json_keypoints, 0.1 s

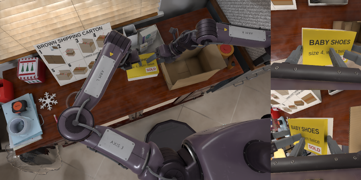R 516 105 288, 10 60 -80, -4 -80 -60, 59. L 526 213 283, 2 -27 -96, -10 -96 26, 73. Base. Camera 189 297 1065, 26 -8 -96, -28 -96 0
{"right": {"points": [503.7, 32.9, 383.7, 517.5, 136.2, 312.2, 513.9, 73.0, 264.3]}, "left": {"points": [523.2, 245.4, 398.2, 521.5, 168.5, 295.0, 530.7, 258.1, 270.3]}, "base": [0.0, 0.0, 0.000]}

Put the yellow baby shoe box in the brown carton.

{"right": {"points": [502.1, -8.8, 390.0, 513.6, 90.9, 313.5, 510.9, 26.7, 269.2]}, "left": {"points": [518.0, 192.8, 401.3, 516.7, 112.8, 300.8, 524.9, 200.1, 273.2]}, "base": [0.0, -0.1, -0.001]}
